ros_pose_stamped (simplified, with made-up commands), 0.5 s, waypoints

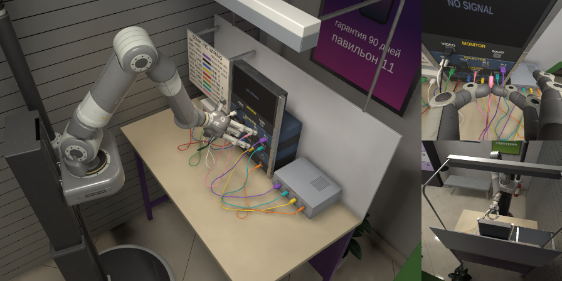R 651 71 298, 79 13 -59, 23 -97 11, 2, tips 0 -15 159, 30 94 176, 0 10 161, -30 95 176. Camera 146 -994 1338, 25 68 -69, 94 -35 0
pose: {position: {x: 0.6515, y: 0.0713, z: 0.2977}, orientation: {x: -0.883, y: -0.130, z: -0.451, w: 0.005}}
gripper: {position: 0.0017}
thumb: {thumb_x: 0.0000, thumb_y: -0.0155, thumb_z: 0.1587}
index: {index_x: 0.0303, index_y: 0.0940, index_z: 0.1762}
middle: {middle_x: 0.0000, middle_y: 0.0095, middle_z: 0.1609}
ring: {ring_x: -0.0303, ring_y: 0.0948, ring_z: 0.1765}

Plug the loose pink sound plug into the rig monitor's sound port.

pose: {position: {x: 0.7244, y: 0.0714, z: 0.2776}, orientation: {x: -0.912, y: -0.107, z: -0.396, w: -0.014}}
gripper: {position: 0.0000}
thumb: {thumb_x: 0.0000, thumb_y: -0.0055, thumb_z: 0.1518}
middle: {middle_x: 0.0000, middle_y: -0.0059, middle_z: 0.1514}
ring: {ring_x: -0.0303, ring_y: 0.0956, ring_z: 0.1760}
